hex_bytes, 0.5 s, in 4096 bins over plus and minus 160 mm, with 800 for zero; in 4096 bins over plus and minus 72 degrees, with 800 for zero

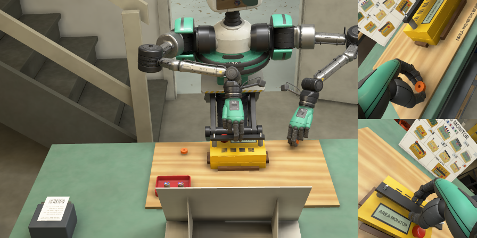R 153 1031 1532, -1 100 -1, -5 -1 -100, 21, tips 15 25 125, 24 62 126, 7 62 125, -10 43 56, -22 42 51. L 382 1121 1614, 1 100 -1, 54 0 84, 23, tips 15 -28 125, 24 -67 125, 6 -66 126, -10 -40 66, -22 -39 60. Base. Camera 1151, -3 53 85, 100 6 0

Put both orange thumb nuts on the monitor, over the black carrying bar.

7277CD6458018027B986A7FE7938017FF8AB8008008AC8008047E58648067E08448038067FC800800800F4D8147277B37F685C7E380085E7D48008007D980B8007D8800800800
